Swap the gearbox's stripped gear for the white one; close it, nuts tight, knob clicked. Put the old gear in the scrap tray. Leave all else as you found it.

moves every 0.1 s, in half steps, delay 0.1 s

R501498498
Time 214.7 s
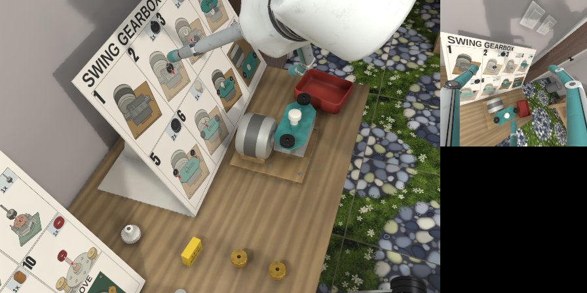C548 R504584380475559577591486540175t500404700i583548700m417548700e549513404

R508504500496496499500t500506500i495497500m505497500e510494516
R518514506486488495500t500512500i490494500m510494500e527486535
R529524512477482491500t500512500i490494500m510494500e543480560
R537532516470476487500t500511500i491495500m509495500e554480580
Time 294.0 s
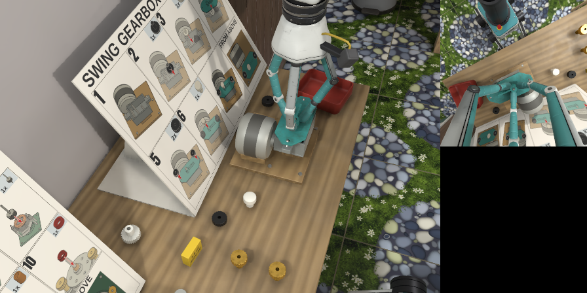C548 R526636389500600500402500479013t500487699i511506699m489506700e570556465

R494452466500504500500e483474479
R487474437502504500500e453470460
R480492408e428474441
R475510387500504500500e412482424
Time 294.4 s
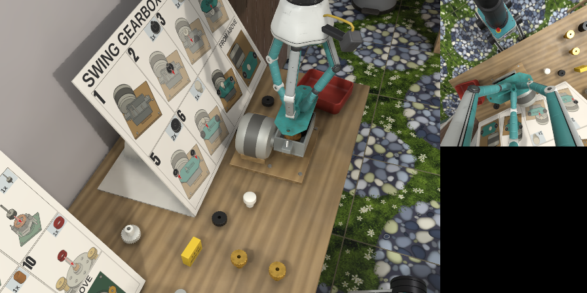C548 R525628385500600500402500482010t500488699i510506699m490506699e567551461

R475524378500504500500e408490417
R474538381
R477550386498504500500
R480566398
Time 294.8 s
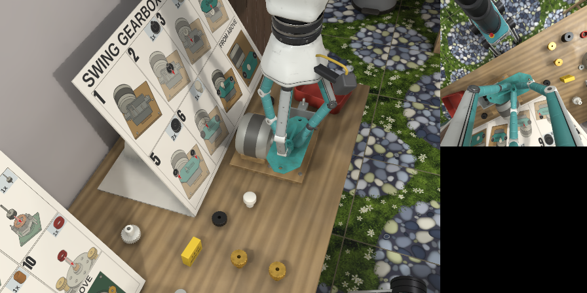C548 R520631366500600501401500484010t500488699i510506699m490506699e552548447

R484578413
R490578439
R495568462e470532468
R498544482
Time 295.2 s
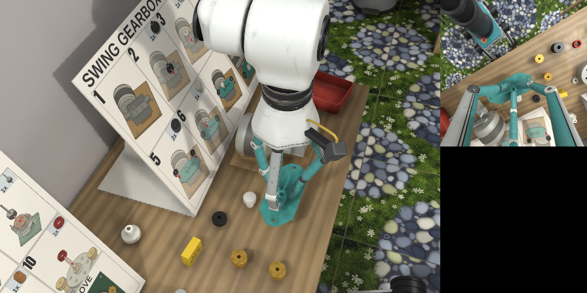C548 R517643351501600500401501485010t500488699i510506699m490506699e540553435

R500524492
Rm514490493
hold
hold
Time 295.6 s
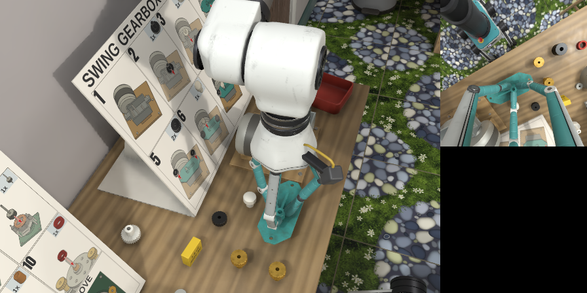C548 R516649349500600500401500485010t500488699i510506699m490505699e538556433

hold
R501518498
R501536498
R501546498
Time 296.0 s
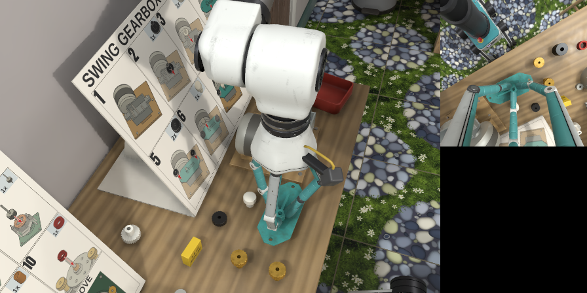C548 R516650349500600499401500485010t500488699i510506699m490505699e538556433

R502542500
R502526500
R501512498
hold
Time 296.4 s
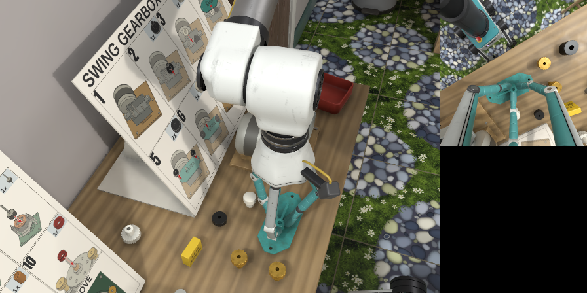C548 R516657349500600500401500485010t500488699i510506699m490505699e536560433

hold
hold
R501498498502502501500t500508498i489495496m511493496
R501498498502504500500t500503499i496498499m504498499
Rt500499500i501500500m499500500
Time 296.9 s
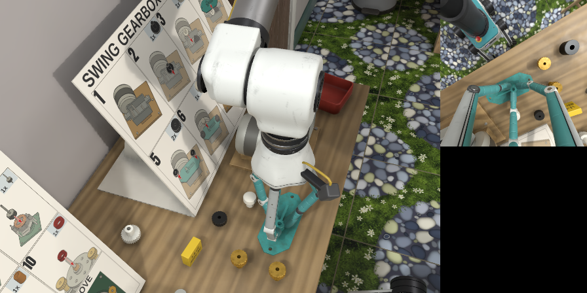C548 R516657349500600500401500486011t500488699i510506699m490505699e536560432

R501498498500506500500t500499500i501501500m499501500
R502500500500506500500t500498500i502501500m499501500
R502496500500506500500m499501500
R502480500
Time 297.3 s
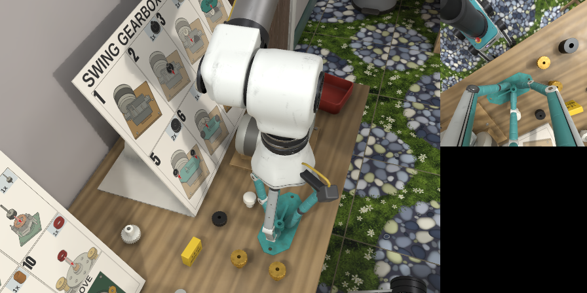C548 R516657349500600500401500489015t500486699i512507699m488507699e536560432

R502460501500500500500i501501500m499500500
R507434519500496502500m498501500
R511418545t500499500i501501500e545460553
R519414573500496500500e564456571
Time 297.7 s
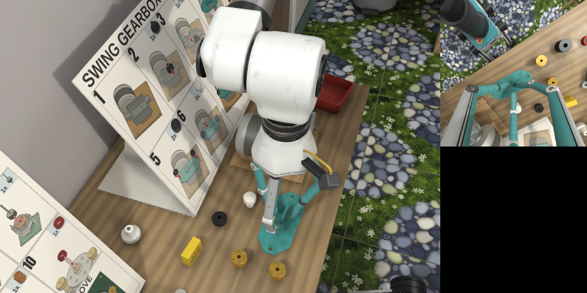C548 R517650351500600500401500488017t500485699i513508699m487507699e538558434

R524420593500496500500t500499500m499501500
R527430607i501500500
R529440614500496500500
R530452618t500499500
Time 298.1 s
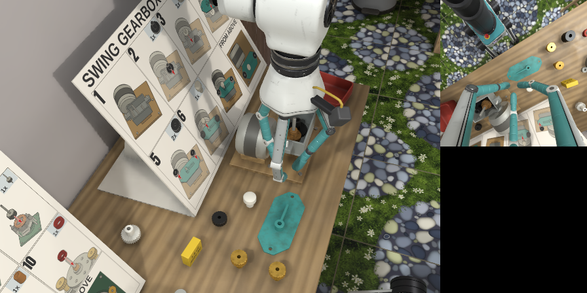C548 R520638367499600500401499486020t500484699i514508699m486508699e550551447

R529464614501498498500t500499501e602508585
R525480595
R519494572
R512502540
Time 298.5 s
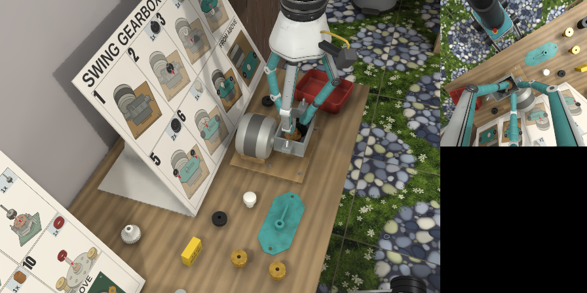C548 R525632385500600499401499485021t500483700i515508699m485508699e566552461

hold
R503500503
hold
hold
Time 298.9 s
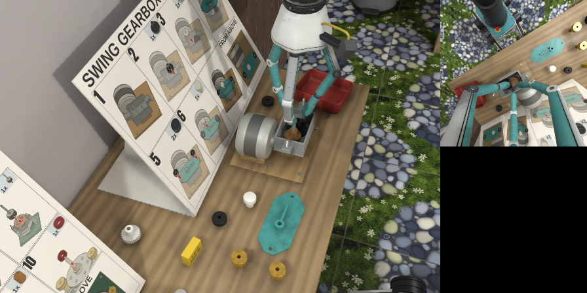C548 R526633389500600500401500485021t500483700i515508699m485508699e571554464

R501512498t500503499i497499499m503499499
R501524498t500507497i492496497m508495497
R501540498t500502499i498499499m502499499
R501548498t500505499i495497499m505497499
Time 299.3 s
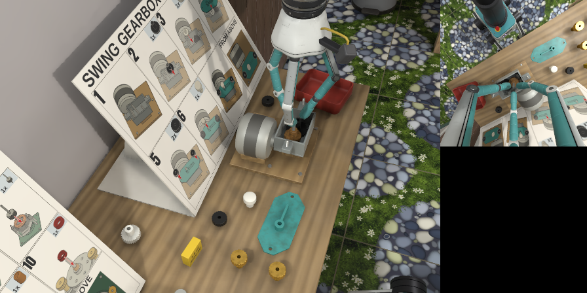C548 R526635389500600500401500485010t500488698i510506698m490506698e570554464

R501546498t500497502i504502502m496502502
R501536498t500501500i498499500m503498500
R501520498t500496501i504502501m496502501e503506503
Ri502501501
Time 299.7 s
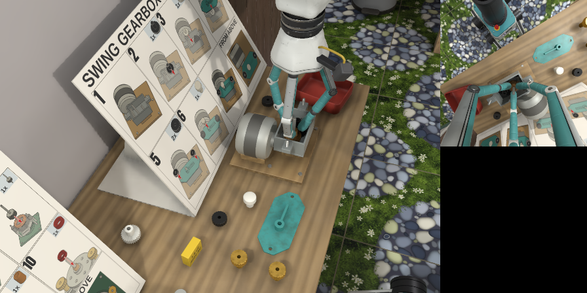C548 R526643389500600500401500485011t500487699i510506698m490506699e569558465

R501502498m497502501
hold
hold
R501498498500502502500t500504500i496498500m504498500
R501498498500504502500
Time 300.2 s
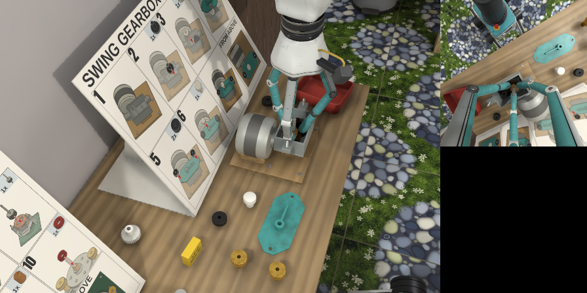C548 R526643389500600500401500485016t500485699i512507699m487507699e569558465

R501498498500506500500t500504500i496498500m504498500
R501498498500506500500t500499500i500500499m500499500
R501498498500506500500t500504499i494497498m505497498
R501498498500506500500t500508497i489494496m510494496
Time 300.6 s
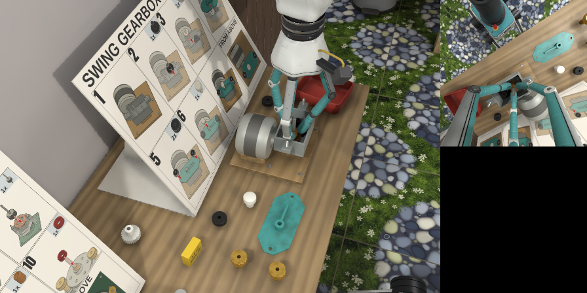C548 R526643389500600500401500488012t500487700i511506700m490506700e569558465

R501498498500506500500t500510496i487493495m512493495
R501496498t500507497i490494496m509494496
R501482498t500506498m509494496
R501462498
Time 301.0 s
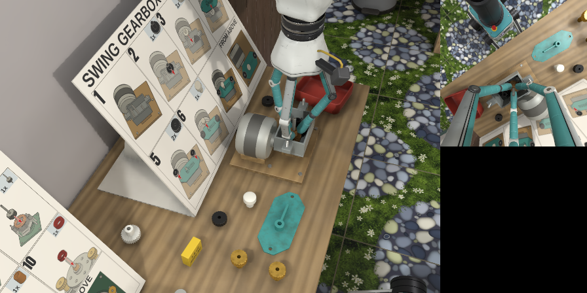C548 R526643389500600500400500491009t500489699i509506699m491506699e569558465

R501430498502498500500
R501406498
R504406499502496500500e521460501
R505422505
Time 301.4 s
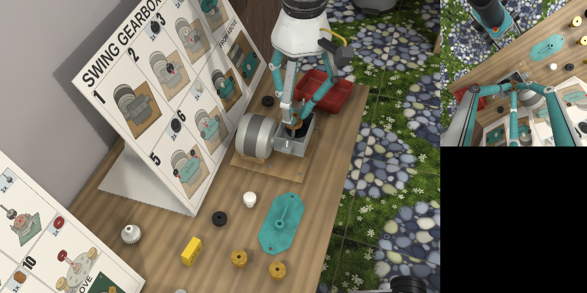C548 R526632389500600500400500491009t500489699i509506699m491505699e570554464

R516456525500500500500
R528486549500504500500
R545512578500508500500
R556528600500512500500
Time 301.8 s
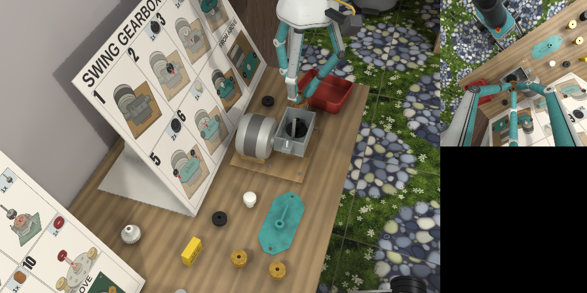C548 R528626394500600500400500491009t500489699i509505699m491505699e576551466

R561540611500516500500e634560561
R562548615500516500500e642564553
R561554611502518500500e639564541
R559558603501518498500e631566531
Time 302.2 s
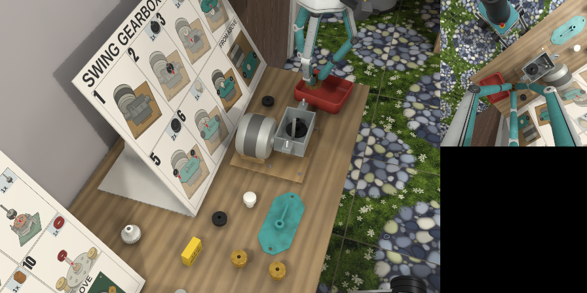C548 R538632412499600499400499499009t500489699i509505699m491505699e596560476

R548560583501516498500e609558519
R535556560502512500500
R520540532
hold
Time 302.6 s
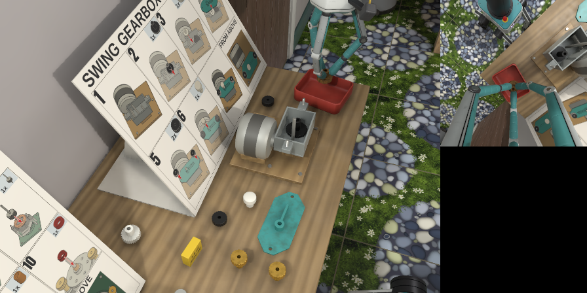C548 R545642426500600500400500508009t500489699i509505699m491505699e614569480

hold
hold
Ri491493496m508494497
hold
R501508498
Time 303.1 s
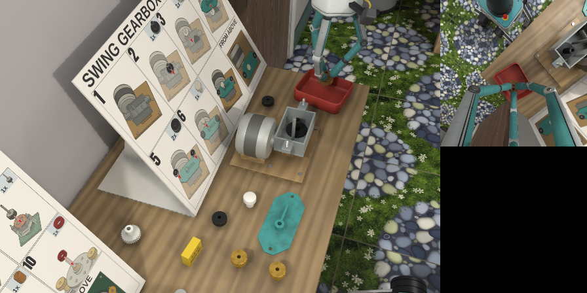C548 R546644427500600500400500509009t500489699i509505699m491505699e617571480

R501528498
R501542498
R501542498
R501532498
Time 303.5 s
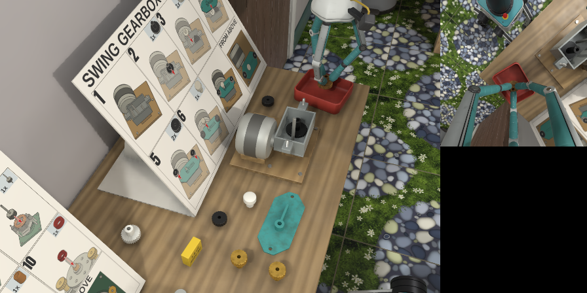C548 R546648427500600500400500509009t500488699i509505699m491505699e616572480

hold
hold
hold
hold
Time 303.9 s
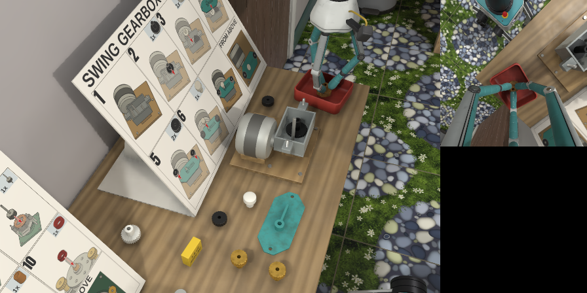C548 R546652427500600500400500509009t500488699i509505699m491505699e616573480

R500500498500498500500t500503499i495497498m504497498
R500500498500496500500t500499500i500500501m500500501
R500498498500494500500i501500500m499501500
R501498498500494500500t500499500i502501500m499501500
R501498498500494500500t500498500i502501499m498501499
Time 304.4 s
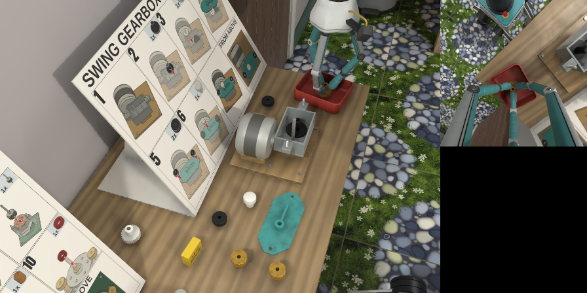C548 R546652427500600500400500507011t500487699i510505700m490505700e616573480

R501494498500494500500t500497500i502501500m497501500
R501478498t500498500i503501500m497502500
R501454494i503502500
R495424479500500500500t500499500
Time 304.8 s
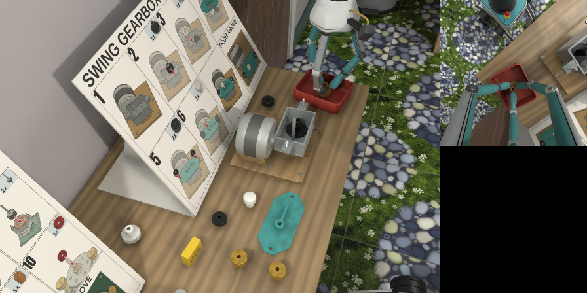C548 R546652427500600500400500504017t500484699i512507699m487507699e616573480

R488402458500502500500i501501500m499501500
R477400429e434448489
R469412403e405432481
R460432384
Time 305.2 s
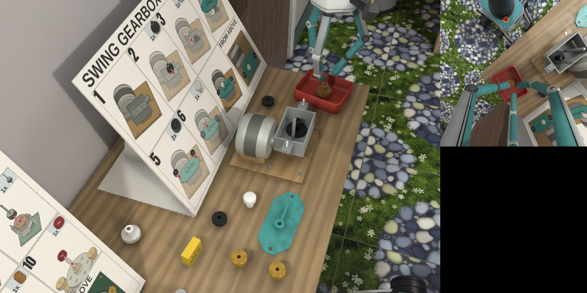C548 R544638422500600500400500504020t500483699i514508699m485508699e611568479

R456452373
R450466368
R449478364500498500500e364448438
R445486365498492500500e367454425
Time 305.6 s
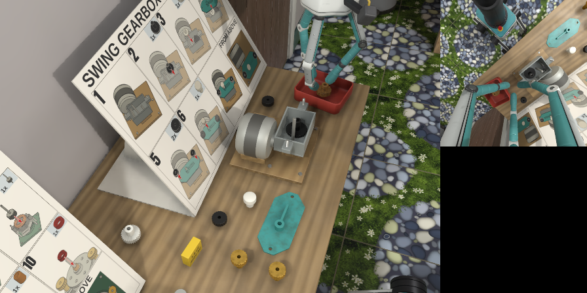C548 R537629403500600501400500504021t500483699i515508699m485508699e589556473

R445494365498486500500e374462419
R444500367498480500500e379476414
R442506370498476500500e386484408
R439510373499472502500
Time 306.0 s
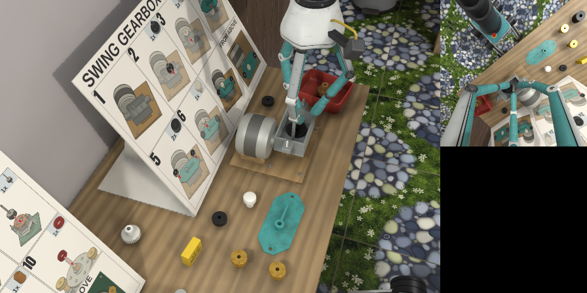C548 R527628381501600501400501498021t500483699i515508699m485508699e566548459

R438514375499470502500
R436520377499470502500
R431524381498470500500e414514399
R424528386498470500500
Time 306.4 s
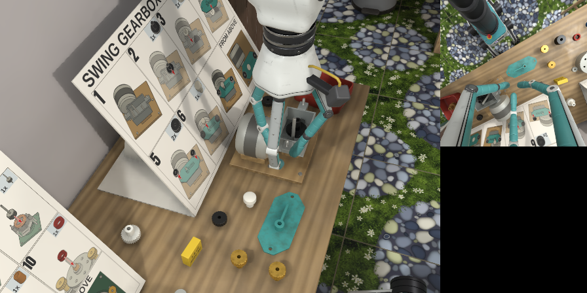C548 R516630361500600501402501482021t500483699i515508699m485508699e547548442

R416530397499470502500
R403536412499474502500
R389538432499476502500
R377538459500482502500
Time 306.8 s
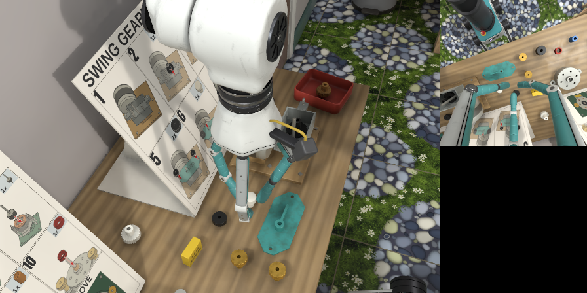C548 R502635344501600500406501466021t500483699i515508699m485508699e535551425

R371538483500486502500e468540442
R366536507
R368532523
R372530534
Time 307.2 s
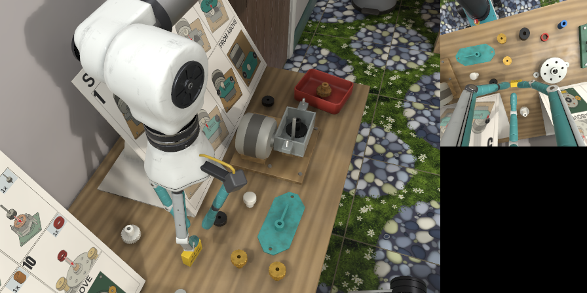C548 R481642339501600500410501457021t500483699i515508699m485508699e528558414

R382526538
R405520535
R432512526
R461506516
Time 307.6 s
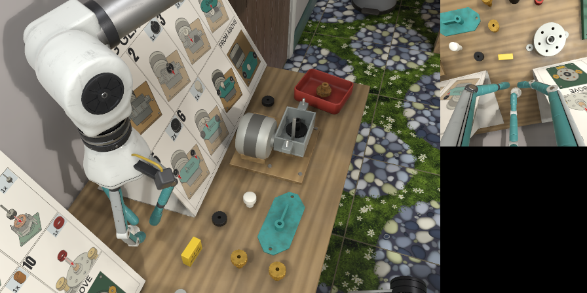C548 R461646345501600500410501457021t500483699i515508699m485508699e525565407

hold
hold
R500498498500502502500
hold
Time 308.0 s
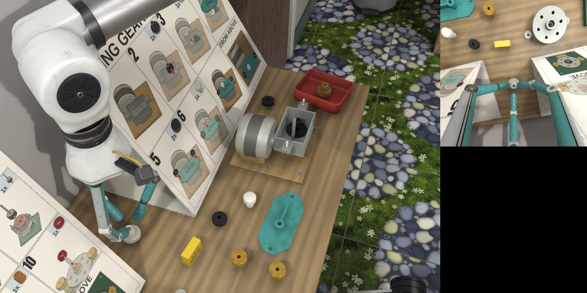C548 R456647347500600500410500457021t500483699i515508699m485508699e524567405

hold
hold
R501512498
R501524498
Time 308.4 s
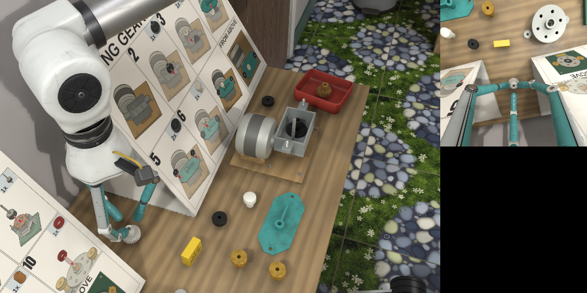C548 R456647347500600500409500458021t500483699i515508699m485508699e524567405

R503532497
R501528498
R501518498
hold
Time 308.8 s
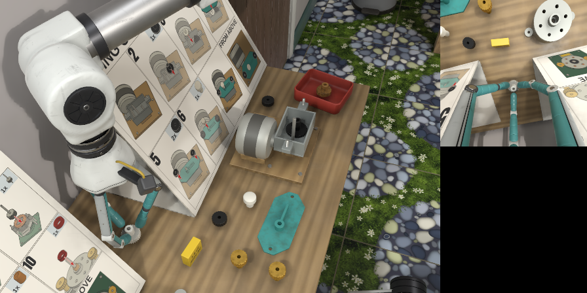C548 R456652347500600500409500458021t500483699i515508699m485508699e524569405

hold
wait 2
R504498499500502500500t500504500i496498500m504498500
R504498499500504500500
Rt500504500m504498500
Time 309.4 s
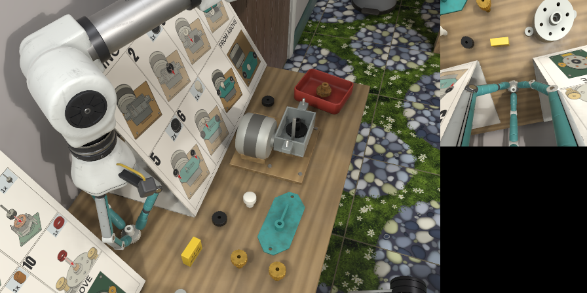C548 R456653347500600500409500458019t500484699i514508699m486508699e524570405

R501498498500506500500t500504500i496498500m504498500
R501498498500506500500t500504500m504498500
R501498498500506500500t500500501i500501500m500499500
R501498498500506500500t500503499i495497498m505497498
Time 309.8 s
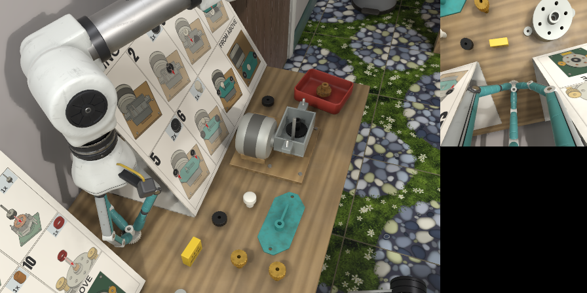C548 R456653347500600500408500461011t500489700i510506700m490506700e524570405

R501496498500506500500t500507497i490494496m510494496
R503484497t500511495i486492494m514492494
R509466496
R528444489500498500500t500509497i486492494
